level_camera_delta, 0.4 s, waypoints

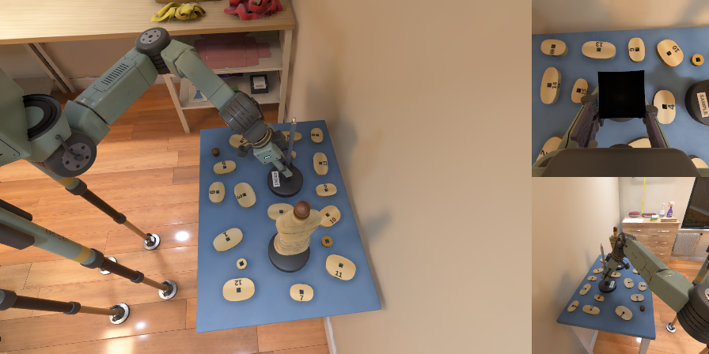R 66 636 415, 49 87 3, 6 0 -100, 41. Base. Camera 1518, 1 86 51, 100 -1 0

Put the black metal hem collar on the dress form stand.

R499512500500500501494 B500500500
